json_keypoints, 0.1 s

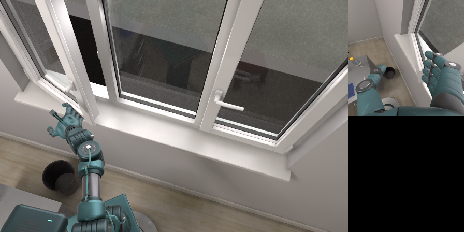R 440 24 1213, 79 21 -57, 36 -92 17, 89, tips 0 -58 145, 35 49 146, 12 49 146, -12 49 146, -35 49 146. Camera -259 -84 2418, 39 -24 -89, -42 -90 6
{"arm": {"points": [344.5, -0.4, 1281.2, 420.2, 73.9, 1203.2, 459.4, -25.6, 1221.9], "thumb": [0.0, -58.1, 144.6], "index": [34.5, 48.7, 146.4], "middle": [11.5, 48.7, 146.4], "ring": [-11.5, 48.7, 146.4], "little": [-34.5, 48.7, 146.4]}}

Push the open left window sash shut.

{"arm": {"points": [357.4, 7.3, 1280.7, 429.8, 58.2, 1187.8, 460.7, -23.6, 1211.2], "thumb": [0.0, -49.6, 144.6], "index": [34.5, 36.6, 146.5], "middle": [11.5, 36.6, 146.5], "ring": [-11.5, 36.6, 146.5], "little": [-34.5, 36.6, 146.5]}}
